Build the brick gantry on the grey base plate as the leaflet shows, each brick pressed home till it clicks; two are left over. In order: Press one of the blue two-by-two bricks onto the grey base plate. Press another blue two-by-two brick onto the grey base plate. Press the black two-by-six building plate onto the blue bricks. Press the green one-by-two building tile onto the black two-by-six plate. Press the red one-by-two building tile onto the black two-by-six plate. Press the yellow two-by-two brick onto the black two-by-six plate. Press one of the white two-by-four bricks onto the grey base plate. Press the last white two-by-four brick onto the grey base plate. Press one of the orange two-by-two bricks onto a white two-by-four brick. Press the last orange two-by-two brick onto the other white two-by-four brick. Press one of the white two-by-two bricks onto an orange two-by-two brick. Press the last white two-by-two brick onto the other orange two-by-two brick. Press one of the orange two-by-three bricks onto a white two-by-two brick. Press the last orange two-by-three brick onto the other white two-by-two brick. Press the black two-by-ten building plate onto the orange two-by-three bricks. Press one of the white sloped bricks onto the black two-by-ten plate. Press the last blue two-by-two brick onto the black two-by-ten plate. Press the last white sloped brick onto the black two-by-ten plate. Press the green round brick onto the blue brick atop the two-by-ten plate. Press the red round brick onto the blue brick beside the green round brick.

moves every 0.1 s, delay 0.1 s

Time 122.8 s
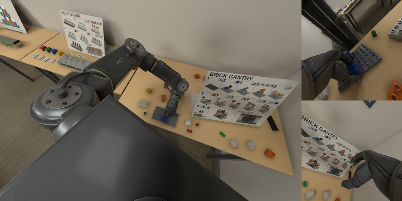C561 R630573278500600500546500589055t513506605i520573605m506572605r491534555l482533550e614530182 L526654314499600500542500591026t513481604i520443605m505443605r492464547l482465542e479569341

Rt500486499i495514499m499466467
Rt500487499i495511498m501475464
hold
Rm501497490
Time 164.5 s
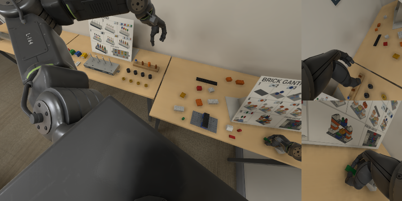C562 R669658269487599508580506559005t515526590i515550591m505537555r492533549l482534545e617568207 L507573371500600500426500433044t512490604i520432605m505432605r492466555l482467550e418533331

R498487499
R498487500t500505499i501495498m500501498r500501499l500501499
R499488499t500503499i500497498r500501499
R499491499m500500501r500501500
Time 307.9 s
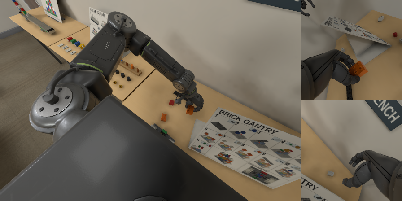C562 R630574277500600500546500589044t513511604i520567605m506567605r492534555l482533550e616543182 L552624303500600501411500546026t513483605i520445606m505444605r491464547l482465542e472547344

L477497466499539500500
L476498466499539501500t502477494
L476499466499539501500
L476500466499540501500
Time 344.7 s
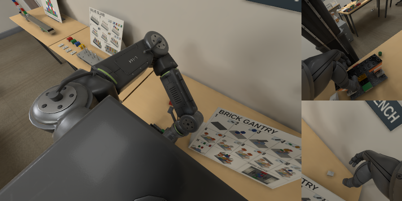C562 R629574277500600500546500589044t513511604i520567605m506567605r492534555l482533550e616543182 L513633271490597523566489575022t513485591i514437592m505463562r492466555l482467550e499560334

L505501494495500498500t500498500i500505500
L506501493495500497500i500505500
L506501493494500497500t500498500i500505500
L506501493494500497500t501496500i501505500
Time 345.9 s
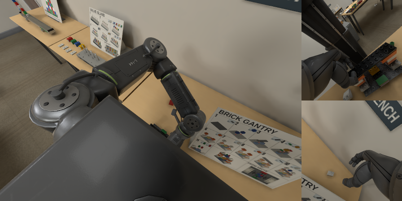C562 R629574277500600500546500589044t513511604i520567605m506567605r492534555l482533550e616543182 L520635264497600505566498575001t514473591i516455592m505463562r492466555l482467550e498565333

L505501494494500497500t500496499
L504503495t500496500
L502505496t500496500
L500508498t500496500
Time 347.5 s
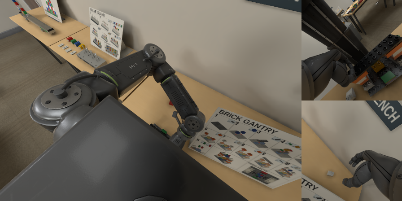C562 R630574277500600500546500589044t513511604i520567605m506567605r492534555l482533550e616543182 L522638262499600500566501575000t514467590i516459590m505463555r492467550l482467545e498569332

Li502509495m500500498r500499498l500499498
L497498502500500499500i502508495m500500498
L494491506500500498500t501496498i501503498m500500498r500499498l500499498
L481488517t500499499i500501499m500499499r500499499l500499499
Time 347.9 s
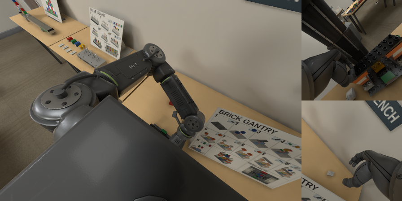C562 R630574277500600500546500589044t513511604i520567605m506567605r492534555l482533550e616543182 L521637263499600500566500575000t514467590i516459591m505463553r492466548l482466543e497568333

L465488529m500500501r499499500l500500501e462482523
L452494538i500501499m500500503r499499502l500500502
L447499542t501498499r500500502l500501502
L455504536m500500503r500500502l500500502
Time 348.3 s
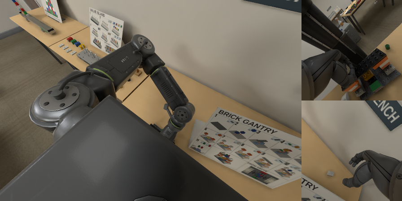C562 R629574277500600500546500589044t513511604i520567605m506567605r492534555l482533550e616543182 L509635273501600500566499575000t514467590i516458591m505463555r491465549l482466544e482564341

L467508526
L481510515r500500501l501500501
L491511507
L496512502
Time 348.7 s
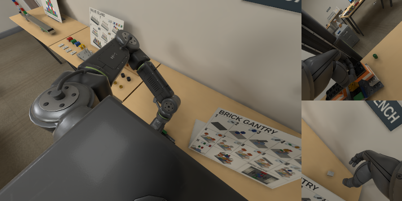C562 R630574277500600500546500589044t513511604i520567605m506567605r492534555l482533550e616543182 L501637280501600499566500575000t514467590i517458590m505463557r492465550l482466546e471563343

L498513500
L498516501t501494498i501505498
L499517501t501490496i501508496m500500499r500500499l500500499
L499517501t501490497m500500498r500499498l500500498e505507498
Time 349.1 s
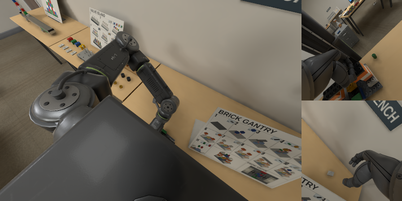C561 R630575277500600500546500589044t513511604i520567605m506567605r492534555l482533550e616543183 L501639281500600500566500575000t515467587i518459587m505463556r492465550l482466545e472564344

L499500501i500508498
Lm500500498r500499498
Lm500500498l500499499
Lr500500498
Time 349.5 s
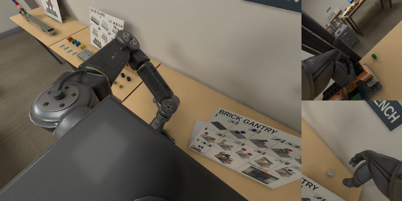C562 R630574277500600500546500589044t513511604i520567605m506567605r492534555l482533550e616543182 L501638280500600500566500575000t514467589i517459590m505463554r492464548l482466544e472563343

Lm500499499l500499499
Lm500499499
L499502500
L499500500
L499492500
L499482500
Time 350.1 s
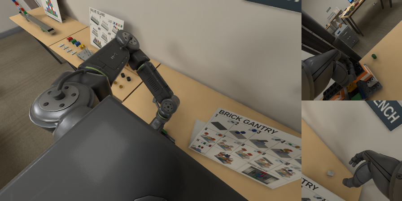C562 R630574277500600500546500589044t513511604i520567605m506567605r492534555l482533550e616543182 L501638280500600500566500575000t514466590i517459590m505462553r492464547l482465543e472563343

L499481499
L499487499t502490495
hold
hold
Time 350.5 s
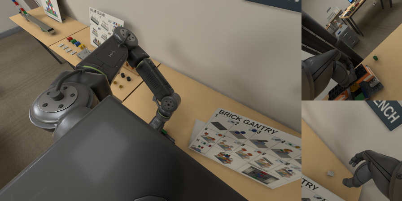C562 R630574277500600500546500589044t513511604i520567605m506567605r492534555l482533550e616543182 L501633280501600500566500575000t514466590i517459591m505462553r492464547l482465543e471560344

Li502509494
Lt501494497i501506497m500500498r499499499l500499499
Lt501499499i500501499m500500499l500500499
Lt501499499m500501501r500500501l500501501
Lt501499499i501500500m500501503l500500501
Lt501504505i499493508m500503507l500500501
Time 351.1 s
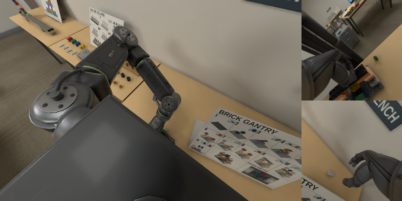C562 R630574277500600500546500589044t513511604i520567605m506567605r492534555l482533550e616543182 L501633280500600500566500575000t514467590i517458592m505463554r492464547l481465543e471560344

Lt501518513i498476515m499497529r500500501l501500501
Lt498534514i499463513m499477546r500500503l500500501
Lt499537509i503461505m500448544r500503505l500501503
Lt499527501i505475499m500450525r500502506l500501504
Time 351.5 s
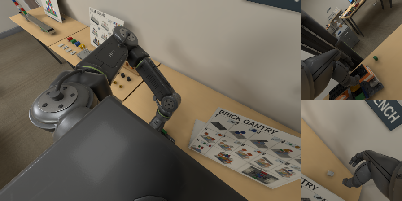C562 R630574277500600500546500589044t513511604i520567605m506567605r492534555l482533550e616543182 L501633280500600500566500575050t513496605i515423607m504445599r492465550l481465544e471560344

Lt499514498m501467506
Lm501487499r500499503
Lr500500502l500500501
Ll500500501
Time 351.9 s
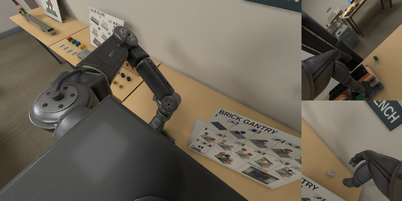C562 R630574277500600500546500589044t513511604i520567605m506567605r492534555l482533550e616543182 L501633280500600500566500575080t512510603i519412605m505410605r492466555l481466548e471560344

L500497499500498500500t500496501i501505500m500505500l501501502
L502492497500494500500t500491501i501510500m500511500l501501502
L507487494500487500500t500488501i500511500m500513500
L515485488500479500500t500488500i500507499m500512500
L523487482500472500500t500496500i500501499m500505500
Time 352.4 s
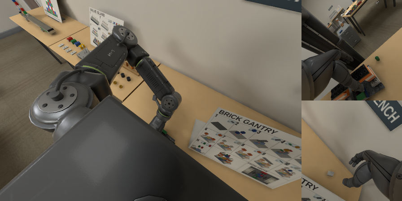C562 R630574277500600500546500589044t513511604i520567605m506567605r492534555l482533550e616543182 L503629279500600500557500582062t513498605i520424605m505423605r492466556l482467550e470559344

L528490478500468500500t500496500i500503500m500504500
L531494476499465500500t500495500m500502500
L532496475499464499500t500499500i500501500m500501500
L533499475499464499500t500497500i500502500m500502500e513503497
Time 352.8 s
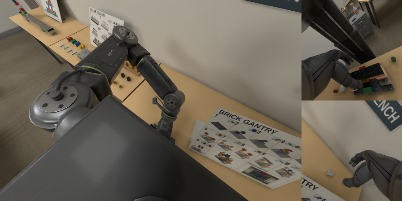C562 R630574277500600500546500589044t513511604i520567605m506567605r492534555l482533550e616543182 L513627271500600500523500597054t513494605i520427605m505427605r492466556l482467550e472561343

L533500475500464499500t500501500i500501500m500501500e516504496
L533502475500464499500m500500501e519507494
L532504474500464499500m500499500
L531506474499464499500
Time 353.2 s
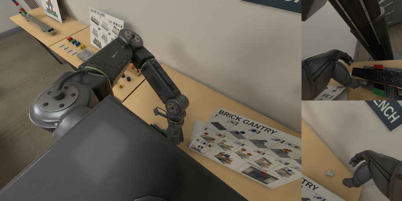C562 R630574277500600500546500589044t513511604i520567605m506567605r492534555l482533550e616543182 L523628265499600501487499599054t513494605i520428605m505427606r492466556l482467550e479563342

L531508475499464499500
L531511475499464499500
L530516476500464499500
L527521479500464498500
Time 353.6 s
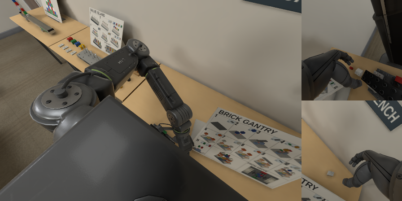C562 R630574277500600500546500589044t513511604i520567605m506567605r492534555l482533550e616543182 L533631257499600501450499586054t513494605i520428605m505427605r492466556l482467550e484574337

L521529483500466498500
L514536489500471498500
L507540494500481498500
L502539497
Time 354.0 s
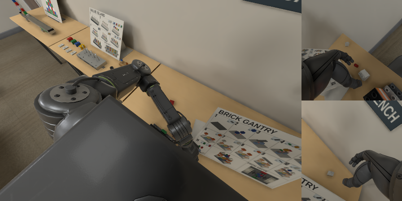C562 R630574277500600500546500589044t513511604i520567605m506567605r492534555l482533550e616543182 L540640252499600500422499563054t513494605i520428605m505427605r492466556l482467550e481591328

L499532499
L498522499
L498512500
hold
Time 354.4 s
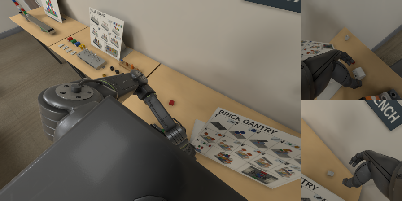C562 R630574277500600500546500589044t513511604i520567605m506567605r492534555l482533550e616543182 L541651251500600500419500559054t513494605i520428605m505427605r492466556l482467550e479596325

hold
hold
hold
L501505501500499500500t500496500i500504500m500504500
L504510501t500495500i500505500m500505500
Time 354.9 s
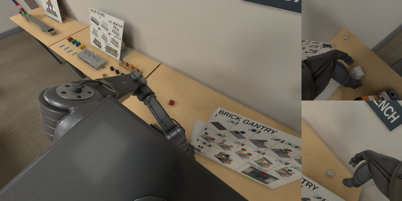C562 R630574277500600500546500589044t513511604i520567605m506567605r492534555l482533550e616543182 L541651251500600500419500559053t513494605i520428605m505428605r492466556l482467550e479597325

L504514501m500505500
L502514501t500496500i500505500m500505500
L499511500t500496500i500505500m500505500
Lt500496500i500505500m500505500
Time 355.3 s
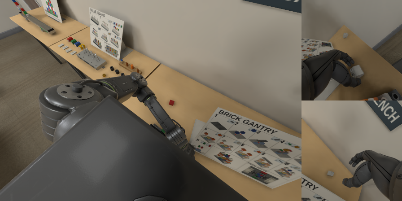C562 R630574277500600500546500589044t513511604i520567605m506567605r492534555l482533550e616543182 L542655252500600500419500558043t513489605i520434605m505433605r492466556l482467550e479598324

L499503500t500496500i500505500m500505500
Lt500496500i500505500m500505500
Lt500496500i500505500m500505500
Lt500496500i500505500m500505500
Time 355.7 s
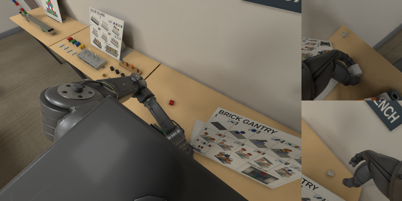C562 R630574277500600500546500589044t513511604i520567605m506567605r492534555l482533550e616543182 L542657252500600500419500558031t513484605i520441605m505440605r492466556l482467550e478599324

Lt500495500i500505500m500505500
Lt500498500i500501500m500501500
Lt500490498i499504499m500503499r500500499l500500499
Lt501482495i499507497m500507497r500500497l500500498
Lt502478494i499510497m499509496
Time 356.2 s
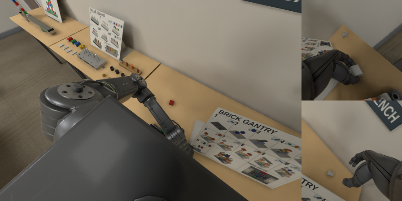C562 R630574277500600500546500589044t513511604i520567605m506567605r492534555l482533550e616543182 L542657252500600500419500558028t513483605i520442606m505442606r492466555l482467549e478599324

Li499511497m499510496l501500498
Lt502479494i499512497m499511496r500500498l501500498
Lr500500498
L498493500r500500498l500500498
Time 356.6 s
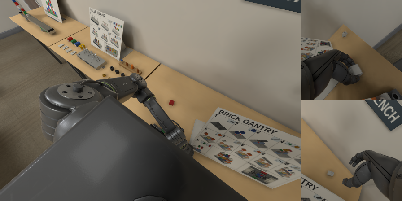C562 R630574277500600500546500589044t513511604i520567605m506567605r492534555l482533550e616543182 L542657252500600500419500558026t513482604i520443605m505443605r492466552l483467547e478599324

L498482500e505491506
L499468500500502500500t502478494r500500498l500500498e509483511
L499454500500505500500e515473515
L495448502500513500500
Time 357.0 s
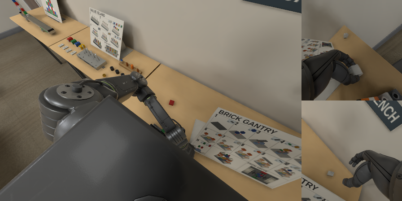C562 R630574277500600500546500589044t513511604i520567605m506567605r492534555l482533550e616543182 L542648252500600500420500560026t513482605i520443605m505443605r492467550l482467545e481594326

L489448507500523500500r500499498l500499499
L481454513500532500500
L473461519500536500500
L467468524500538500500
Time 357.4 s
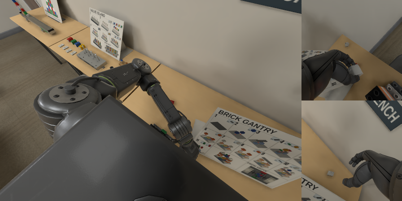C562 R630575277500600500546500589044t513511604i520567605m506567605r492534555l482533550e616543182 L537633255501600501441500581026t513482605i520443605m505443605r492466548l482466544e484576336

L464474527500538501500e489439522
L462480528499538501500r499499499l500499499e482450518
L461484529499538501500
L460488529499538500500
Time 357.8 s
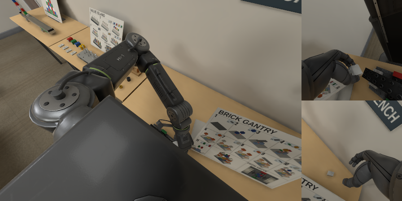C562 R630575277500600500546500589044t513511604i520567605m506567605r492534555l482533550e616543182 L525626264501600501480499598026t513482605i520443605m505443605r491465547l482465543e479559342

L459491530499538500500
L458495530499539501500
L457498531500539501500
L458502530500538501500
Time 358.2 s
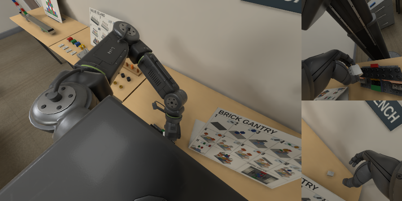C562 R630575277500600500546500589044t513511604i520567605m506567605r492534555l482533550e616543182 L512624274502600500523500597026t513482605i520443605m505443605r491465547l482465543e470556344

L460506528500536501500e486494502
L467510524500532501500e492497501
L475514518500526501500
L485516511500518501500
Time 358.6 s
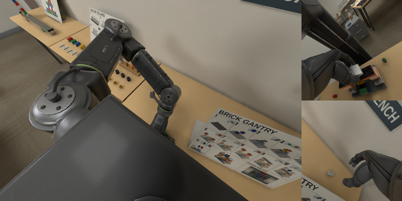C562 R630575277500600500546500589044t513511604i520567605m506567605r492534555l482533550e616543182 L501627282501600499556500583026t513482605i520443605m505443605r491465547l482465543e466555345

L492515505
L496511502
L498507501501501500500
L498504500
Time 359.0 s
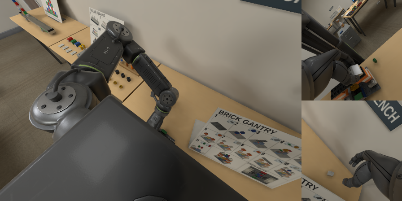C562 R630575277500600500546500589044t513511604i520567605m506567605r492534555l482533550e616543182 L500631284500600499563501577026t513482605i520443605m505443605r491465547l482465543e466557345

hold
hold
L499500499
hold
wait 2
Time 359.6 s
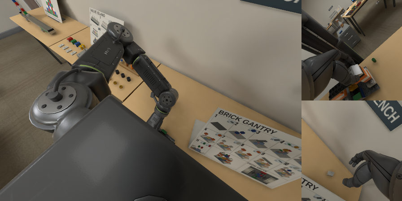C562 R630575277500600500546500589044t513511604i520567605m506567605r492534555l482533550e616543182 L500631283500600499563500577026t513482605i520443605m505443605r491465547l482465543e467557345

hold
L499503498
L499505497501501501500
L499506497
L499505497
L499504499
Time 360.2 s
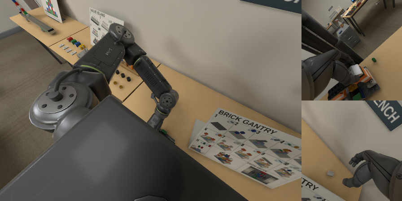C562 R630575277500600500546500589044t513511604i520567605m506567605r492534555l482533550e616543182 L500633283499600500564500577026t513482605i520443605m505443605r491465547l482465543e468559344

L499503501
L500502500
L500501499
L499501497
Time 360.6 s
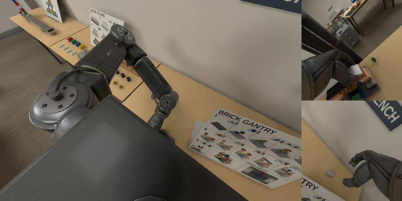C562 R630575277500600500546500589044t513511604i520567605m506567605r492534555l482533550e616543182 L500634283499600500564500577026t513482605i520443605m505443605r491465547l482465543e469559344

L498501497
L496501498
L496501500
L497502500
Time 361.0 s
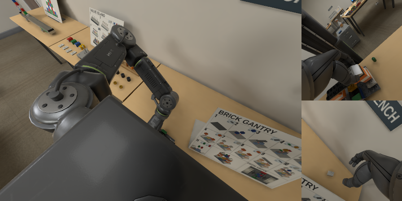C562 R630575277500600500546500589044t513511604i520567605m506567605r492534555l482533550e616543182 L499634282499600500564500577026t513482605i520443605m505443605r491465547l482465543e469559344

L499502500
L500505500
L500507500
L500509500
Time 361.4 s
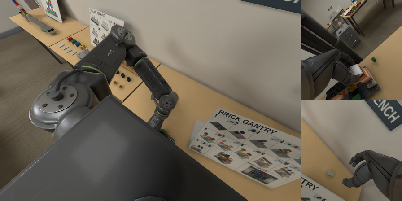C562 R630575277500600500546500589044t513511604i520567605m506567605r492534555l482533550e616543182 L499635282499600500564500577026t513482605i520443605m505443605r491465547l482465543e469560344

L499510500
hold
hold
hold
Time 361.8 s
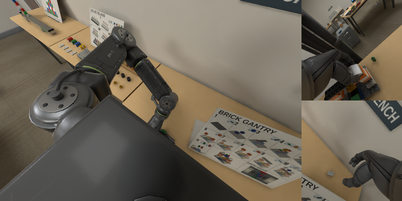C562 R630575277500600500546500589044t513511604i520567605m506567605r492534555l482533550e616543182 L499636282499600500564500577026t513482605i520443605m505443604r491465547l482465543e469561344

hold
Lm500509498r500499500
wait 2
R506492499499498499500t500495500i500505500m500505500 L499503501t501489498i499506499m500505499
R516487498499496498500 L499501501t500501500i500501500m500501500r500501500
R534486495498493497500 L499500501i500499500m500499500
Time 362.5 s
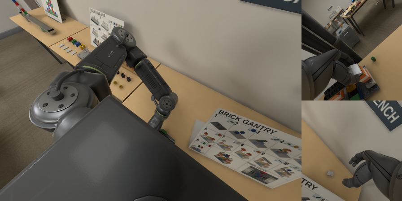C562 R633572277501600499543500590052t513507604i520572606m506571605r492534555l482533550e616543182 L499636283499600500564500577028t513483605i520443605m505442605r491465547l482465543e469561344

R549492491497490496500 Lt500502500i500498500
R559500484497488495500 L500498500t500501500i500498500m500498500
R563509478497487495500 L500495499t500502500i500497500m500497500
R560518470497487494500 L499486499500497499500t500506500i500492500m500491500r500500502l500501503
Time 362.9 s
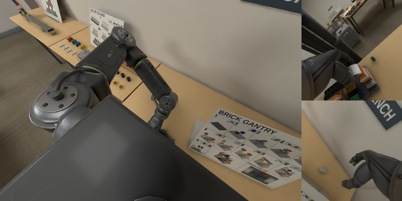C562 R652573272506600496531502595053t513506604i520572605m506572605r492534555l482533550e616543183 L500635282499600500564500577033t513485605i520440605m505439605r491465547l482465543e469561344

R555525465497487494500 L499477500500493500500t500505500r500501503e489484504
R547533460497487493500 L499466501500483500500t500503500l500502505e477477505
R540539457497487493500 L499457503500474500500r500501505
R533546456497487493500 L499451506500467500500l500500503
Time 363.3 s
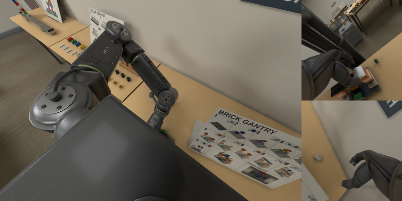C562 R668584259513599494516504599053t513506604i520572605m506572605r492534555l482533550e616546180 L499624283500600501548500588044t512489605i520433605m505432605r492466552l482467548e462554345

R527550457498487493500 L499449510499464500500l501500501
R521555459498487493500 L499449514499463500500r500500502l501500501
R516559461498487493500 L500450518499463500500l501500501
R512562465498487493500 L501451522500462500500e442479485
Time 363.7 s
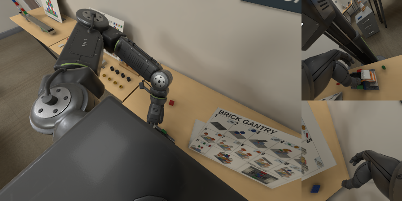C562 R675600247520598494503505600053t513506604i520572605m506572605r492534555l482533550e614550176 L500609287500600500513500599044t513489605i520433605m505432605r492467554l482467549e444546344

R509564469498487493500 L501453526500462500500r500500501l500500501e445482481
R506566473499487493500e501513503 L501455529500462500500e447486479
R504568477499487493500 L501458533499462500500
R502570482499487493500 L502461537499462500500
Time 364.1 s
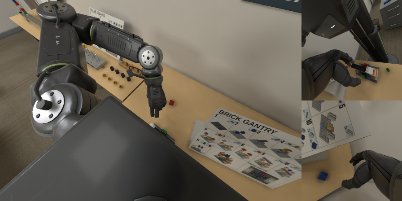C562 R678621238527596497489506599054t513506604i520572605m506572605r492534555l482533550e614554176 L501594296500600501471500596044t513489605i520433605m505432605r492467555l482467550e426541338

R501570486499487493500 L502463540499462500500
R500563490499488493500 L502466543500462500500
R500554493499490494500 L502469544500462500500
R499540496500493496500 L502472546500462500500
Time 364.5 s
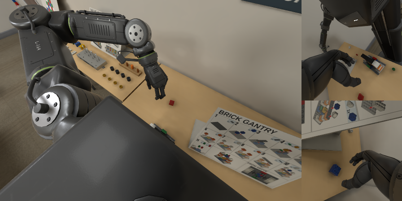C562 R679645235535594501475509596054t513506604i520572605m506572605r492534555l482533550e615564182 L502582311500600500430500571044t513489605i520433605m505432605r492467555l482467550e414541331

R498527498500496497500 L503475547500462500500
R498514499 L503478549500462500500
R499506500 L503480550500462500500
L503482551501463500500
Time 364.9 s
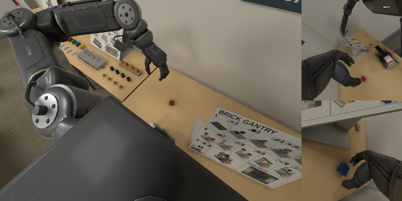C562 R679650234536593502473509596054t513506604i520572605m506572605r492534555l482533550e615568185 L503575325500600499409500541044t513489605i520433605m505432605r492467555l482467550e410542328

L503485551501463500500
R499499500 L503487552501462500500
L503490553501462500500e504492502
L503492553501462500500
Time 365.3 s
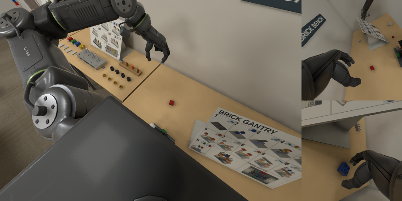C562 R679650234536593502473509596054t513506604i520572605m506572605r492534555l482533550e615569185 L505571342500600499400500499044t513489605i520433605m505432605r492467555l482467550e410541327

L503494553501462500500
L504497553501462501500
L504500553501463501500
L504504547502467500500
